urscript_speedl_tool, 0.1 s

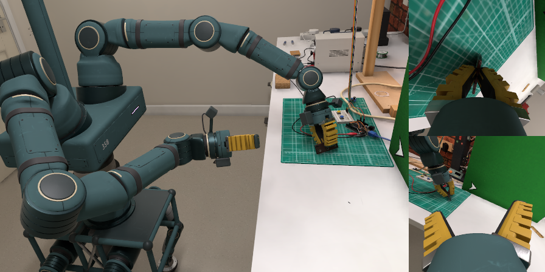R 83 443 716, 100 0 4, 4 -50 -87, 87. L 310 548 840, 19 87 -46, 33 -50 -80, 3. Camera 1324, -5 50 86, 99 11 0

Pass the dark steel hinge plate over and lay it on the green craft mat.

speedl(in_tool([0.000, 0.000, 0.000, 0.00, 0.00, 0.00]), a=5) # right
rq_move(0) # right
speedl(in_tool([-0.004, -0.004, -0.015, 0.00, 0.02, -0.04]), a=5) # left
rq_move(203) # left
